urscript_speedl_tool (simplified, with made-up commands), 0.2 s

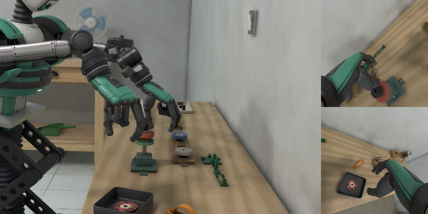R -76 285 997, 0 100 0, 88 0 -48, 53, tips 14 13 125, 24 80 126, 6 81 126, -10 40 66, -22 38 59. L 12 349 1309, -1 100 -1, -99 -1 16, 45, tips 11 -22 123, 24 -81 126, 6 -81 125, -10 -40 66, -21 -39 60. Base. Camera 1282, 1 22 98, 100 -4 0

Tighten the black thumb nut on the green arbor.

right: speedl(in_tool([0.000, 0.000, 0.000, 0.00, 0.00, 0.00]), a=5)
right: rq_move(114)
right: set_thumb([0.000, 0.000, 0.000])
right: set_index([0.000, 0.000, 0.000])
right: set_middle([0.000, 0.000, 0.000])
right: set_ring([0.000, 0.000, 0.000])
right: set_little([0.000, 0.000, 0.000])
left: speedl(in_tool([-0.023, 0.080, -0.001, 0.00, 0.00, 0.00]), a=5)
left: rq_move(122)
left: set_thumb([0.015, 0.015, 0.001])
left: set_index([0.000, 0.000, 0.000])
left: set_middle([0.000, 0.000, 0.000])
left: set_ring([0.000, 0.000, 0.000])
left: set_little([0.000, 0.000, 0.000])
set_base([-0.002, -0.001, 0.00])
